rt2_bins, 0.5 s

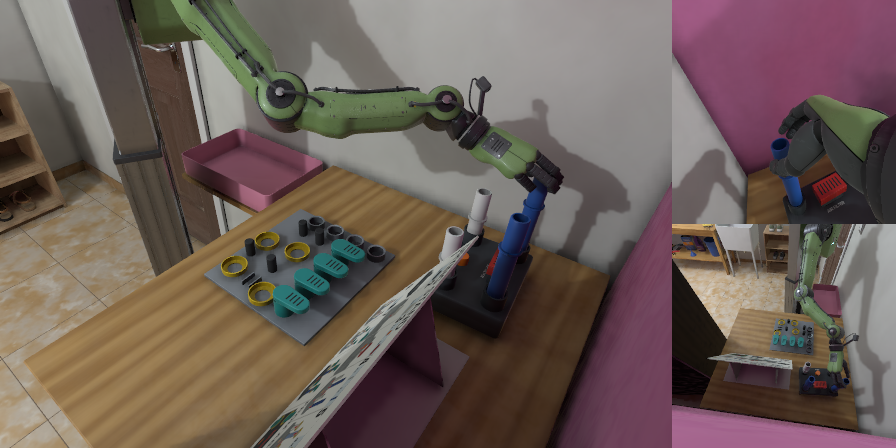R 600 -672 257, 73 -14 -67, -4 -99 16, 45, tips 15 17 124, 24 76 125, 7 77 125, -10 41 66. Base. Camera 13 -1159 662, 28 74 -61, 94 -35 0

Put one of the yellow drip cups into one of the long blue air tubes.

0 92 135 159 123 133 104 70 128 118 128 128 139 128 128 139 128 128 128 128 128 128 128
